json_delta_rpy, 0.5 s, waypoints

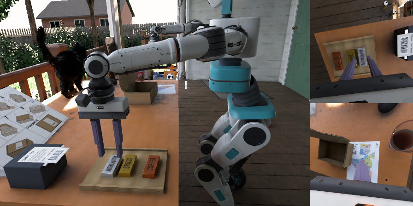R 536 -226 139, 11 35 -93, 10 -93 -34, 0. L 404 670 67, -1 -1 -100, 99 13 -1, 44. Base. Camera 127 1146 413, 25 -90 -35, -97 -25 -5

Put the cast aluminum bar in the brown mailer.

{"right": {"position": {"x": -2.2, "y": 0.0, "z": 1.1}}, "left": {"position": {"x": 6.2, "y": -6.8, "z": -43.7}, "rotation": {"roll": 0.7, "pitch": -0.3, "yaw": -0.7}}}
